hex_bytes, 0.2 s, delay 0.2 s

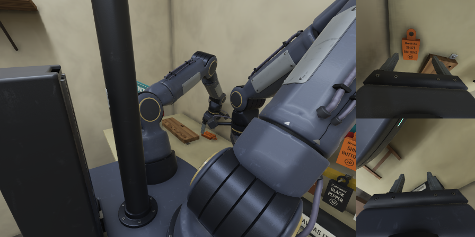R 179 362 473, -1 100 0, 10 0 99, 60. L 176 498 1029, -16 97 20, -78 0 -63, 91. Base. Camera 559, -1 38 92, 100 2 0

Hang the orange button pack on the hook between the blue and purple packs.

80080080080080080074582E8058788008008002B8800800800
